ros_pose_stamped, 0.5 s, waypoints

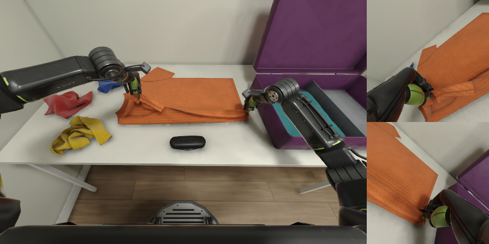R 553 -305 78, 0 -1 -100, 100 0 0, 0, tips 15 40 125, 23 52 126, 2 48 125, -12 47 122, -28 49 109. L 562 197 164, -1 -1 -100, -100 0 1, 0, tips 14 -40 124, 22 -50 126, 3 -50 125, -12 -47 122, -28 -49 109. Base. Head 0 52. Camera 98 0 559, 62 0 -79, 0 -100 0
right_pose: {position: {x: 0.5533, y: -0.3051, z: 0.0775}, orientation: {x: 0.707, y: 0.707, z: -0.003, w: 0.004}}
right_gripper: {position: 0.0000}
right_thumb: {thumb_x: 0.0153, thumb_y: 0.0404, thumb_z: 0.1247}
right_index: {index_x: 0.0226, index_y: 0.0521, index_z: 0.1262}
right_middle: {middle_x: 0.0021, middle_y: 0.0479, middle_z: 0.1248}
right_ring: {ring_x: -0.0125, ring_y: 0.0466, ring_z: 0.1220}
right_little: {little_x: -0.0277, little_y: 0.0492, little_z: 0.1095}
left_pose: {position: {x: 0.5619, y: 0.1967, z: 0.1640}, orientation: {x: 0.706, y: -0.708, z: 0.000, w: 0.005}}
left_gripper: {position: 0.0000}
left_thumb: {thumb_x: 0.0138, thumb_y: -0.0404, thumb_z: 0.1244}
left_index: {index_x: 0.0217, index_y: -0.0504, index_z: 0.1257}
left_middle: {middle_x: 0.0026, middle_y: -0.0497, middle_z: 0.1249}
left_ring: {ring_x: -0.0125, ring_y: -0.0470, ring_z: 0.1220}
left_little: {little_x: -0.0280, little_y: -0.0492, little_z: 0.1094}
base: {forward: 0.0000, left: 0.0000, turn_left: 0.000}
head: {pan: 0.001, tilt: 0.906}

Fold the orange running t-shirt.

right_pose: {position: {x: 0.5801, y: -0.3049, z: 0.0708}, orientation: {x: 0.707, y: 0.707, z: -0.002, w: 0.004}}
right_thumb: {thumb_x: 0.0204, thumb_y: 0.0804, thumb_z: 0.1020}
right_index: {index_x: 0.0176, index_y: 0.0260, index_z: 0.1132}
right_middle: {middle_x: 0.0050, middle_y: 0.0382, middle_z: 0.1196}
right_ring: {ring_x: -0.0125, ring_y: 0.0467, ring_z: 0.1221}
right_little: {little_x: -0.0275, little_y: 0.0500, little_z: 0.1094}
left_pose: {position: {x: 0.6354, y: 0.1967, z: 0.1449}, orientation: {x: 0.707, y: -0.707, z: 0.002, w: 0.003}}
left_gripper: {position: 0.0002}
left_thumb: {thumb_x: 0.0201, thumb_y: -0.0789, thumb_z: 0.1023}
left_index: {index_x: 0.0181, index_y: -0.0268, index_z: 0.1135}
left_middle: {middle_x: 0.0049, middle_y: -0.0392, middle_z: 0.1191}
left_ring: {ring_x: -0.0125, ring_y: -0.0469, ring_z: 0.1220}
left_little: {little_x: -0.0276, little_y: -0.0498, little_z: 0.1094}
base: {forward: 0.0000, left: 0.0002, turn_left: 0.000}
head: {pan: -0.001, tilt: 0.907}
